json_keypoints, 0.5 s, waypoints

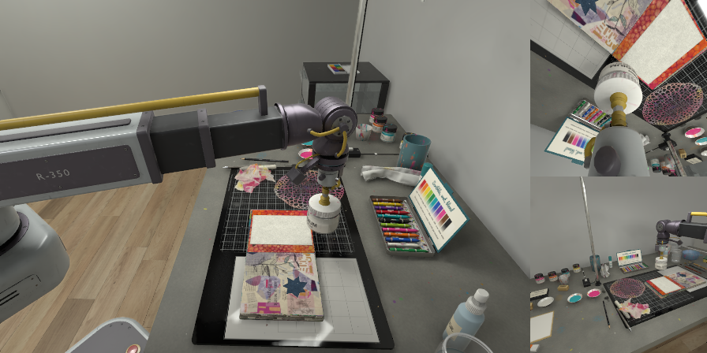R 546 -426 139, 0 -1 -100, 2 100 -1, 0. Camera 54 -644 553, 66 51 -55, 61 -80 -1
{"arm": {"points": [546.4, -425.1, 259.5, 546.0, -436.0, 139.5, 546.4, -416.0, 139.4]}}

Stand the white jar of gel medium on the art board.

{"arm": {"points": [527.0, -329.0, 219.5, 526.6, -339.6, 99.5, 527.0, -319.6, 99.4]}}
